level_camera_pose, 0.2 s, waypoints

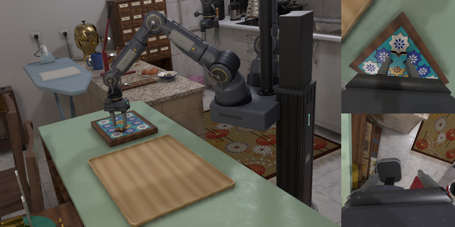R 181 377 1987, 0 100 0, 64 0 77, 110. L -305 633 1541, 0 100 0, -95 0 30, 44. Base. Camera 694, -4 36 93, 99 11 0
R545594747500600500564500577110 L424658635500600500405500530044 B500500500

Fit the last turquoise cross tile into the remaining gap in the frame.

L424660635500600500404500530040
